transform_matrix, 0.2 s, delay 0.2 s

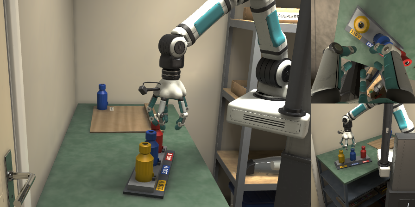R 268 466 214, 0 1 -100, 12 -99 -1, 64, tips 0 -40 146, 37 -12 146, 23 32 147, -23 32 147, -38 -13 146. Base. Camera -265 1391 581, 51 -81 -27, -84 -55 4
matrix: 0.993 0.121 -0.002 0.268 0.121 -0.993 0.007 0.466 -0.001 -0.007 -1.000 0.214; gripper: 0.064; thumb: 0.000 -0.040 0.146; index: 0.037 -0.012 0.146; middle: 0.023 0.032 0.147; ring: -0.023 0.032 0.147; little: -0.038 -0.013 0.146
base: 0.000 0.000 0.000

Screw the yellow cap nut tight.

matrix: 0.993 0.121 -0.005 0.263 0.121 -0.993 0.000 0.454 -0.005 -0.001 -1.000 0.210; gripper: 0.065; thumb: 0.000 -0.041 0.146; index: 0.038 -0.012 0.146; middle: 0.024 0.033 0.147; ring: -0.024 0.033 0.147; little: -0.039 -0.013 0.146
